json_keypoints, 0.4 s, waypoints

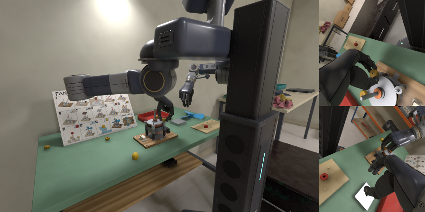R 319 -193 151, 0 0 -100, -34 94 0, 40, tips 15 19 124, 24 74 125, 6 74 125, -10 41 66, -21 39 59. L 281 30 116, 10 6 -99, 52 85 11, 16, tips 16 -30 124, 24 -60 125, 6 -61 125, -10 -40 59, -21 -40 53. Base. Camera -312 503 388, 78 -58 -26, -60 -80 -2
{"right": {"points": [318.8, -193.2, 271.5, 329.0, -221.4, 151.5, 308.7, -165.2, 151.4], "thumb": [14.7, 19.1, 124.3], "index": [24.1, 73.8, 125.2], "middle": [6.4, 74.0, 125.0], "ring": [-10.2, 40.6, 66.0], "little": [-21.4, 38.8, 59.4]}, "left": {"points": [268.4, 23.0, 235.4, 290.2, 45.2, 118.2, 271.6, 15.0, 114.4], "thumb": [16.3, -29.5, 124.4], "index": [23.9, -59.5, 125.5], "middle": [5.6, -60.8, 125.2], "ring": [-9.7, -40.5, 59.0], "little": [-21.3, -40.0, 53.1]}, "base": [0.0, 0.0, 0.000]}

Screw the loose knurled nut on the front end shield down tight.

{"right": {"points": [318.9, -193.7, 271.5, 329.0, -221.8, 151.5, 308.8, -166.0, 151.5], "thumb": [14.8, 19.1, 124.3], "middle": [6.4, 74.1, 125.0], "ring": [-10.3, 40.5, 65.1], "little": [-20.6, 39.0, 59.6]}, "left": {"points": [267.7, 36.4, 234.8, 291.4, 31.5, 116.8, 270.4, 30.0, 114.6], "thumb": [15.4, -49.6, 118.3], "index": [22.3, -50.1, 122.3], "middle": [5.5, -50.7, 120.7], "ring": [-9.7, -42.2, 55.7], "little": [-21.3, -41.0, 51.1]}}
